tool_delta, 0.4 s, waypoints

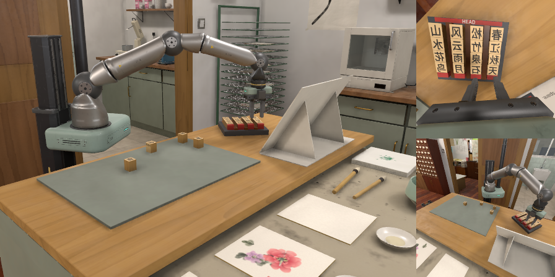R 212 383 1541, 1 100 0, 96 -1 29, 35. Base. Camera 468, 0 30 95, 100 -1 0

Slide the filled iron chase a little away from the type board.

R535444500501501439500 B500500500
